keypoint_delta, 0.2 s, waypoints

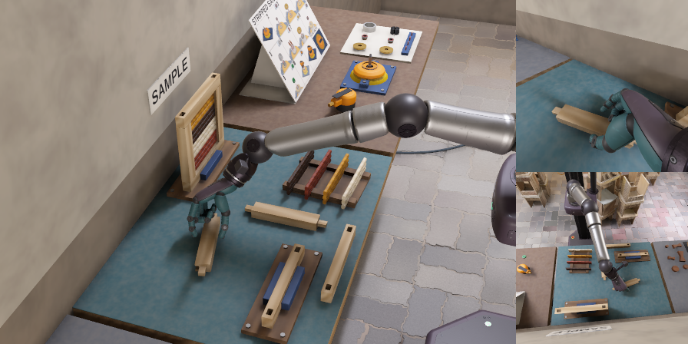R -143 1113 1257, -5 86 -51, -100 0 9, 32, tips 15 15 125, 16 79 125, 6 43 74, -10 40 66, -21 39 60. Base. Camera 1999, -1 60 80, 100 2 0

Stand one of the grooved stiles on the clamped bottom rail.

R499515491495501501505501500t500503500i500495500m500500500r500500500l501500500 B500500500
